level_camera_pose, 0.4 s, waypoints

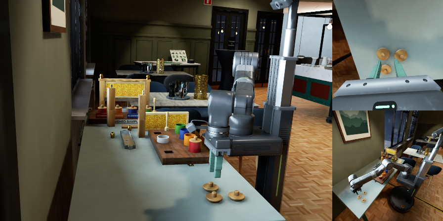R 173 410 987, 0 100 1, -19 -1 98, 36. Base. Camera 503, 1 22 98, 100 -4 0
R543602497500600501481499598036 B500500500

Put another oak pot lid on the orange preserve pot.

R543609492500600500481500598036
